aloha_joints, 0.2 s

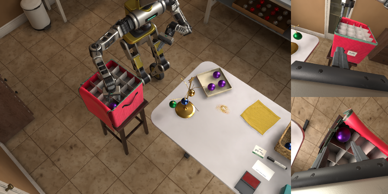R joints 119 74 -116 64 -84 94 21, 421 -584 988, 2 -1 -100, -54 -84 0, 63. L joints 31 15 -45 137 -134 67 4, 313 -99 1026, 25 -92 -31, -96 -26 0, 0. Torso joints 372. Base. Camera 1274 -931 2569, -40 29 -87, 62 78 -3
[0.540, 0.263, -0.782, 2.399, -2.339, 1.166, 0.069, 0.00, 2.084, 1.292, -2.027, 1.109, -1.471, 1.645, 0.360, 0.57, 0.372, 0.000, 0.000, 0.000]

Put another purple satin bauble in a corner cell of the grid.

[0.528, 0.288, -0.769, 2.425, -2.323, 1.168, 0.069, 0.00, 2.117, 1.354, -1.991, 1.371, -1.511, 1.627, 0.505, 0.57, 0.372, 0.000, 0.000, 0.000]
